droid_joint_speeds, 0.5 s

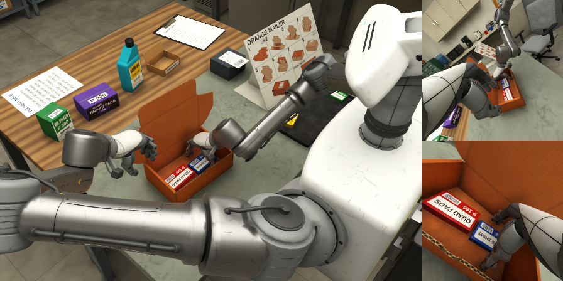R joints 46 43 -89 101 9 -63 98, 596 -140 20, 0 0 -100, 100 -1 0, 100, tips 9 -7 134, 26 110 136, 7 109 136, -11 44 71. L joints 93 63 -123 106 -2 21 75, 563 122 267, 2 -17 -99, -10 98 -17, 44, tips 14 -21 134, 25 -81 135, 6 -81 135, -11 -81 131. Torso joints 853. Base. Camera -33 510 1087, 46 -51 -73, -75 -66 -1

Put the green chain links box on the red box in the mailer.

[0.06, 0.08, 0.05, 0.18, 0.09, -0.12, -0.05, 0.00, 0.000, 0.000, 0.000, 0.000, 0.003, 0.000, 0.000, 0.000, 0.000, 0.000, -0.002, 0.003, 0.00, 0.00, 0.00, 0.00, 0.00, 0.00, 0.00, 0.57, 0.000, 0.000, 0.000, 0.000, 0.000, 0.000, 0.000, 0.000, 0.000, 0.000, 0.000, 0.000, 0.000, 0.000, 0.000, 0.000]
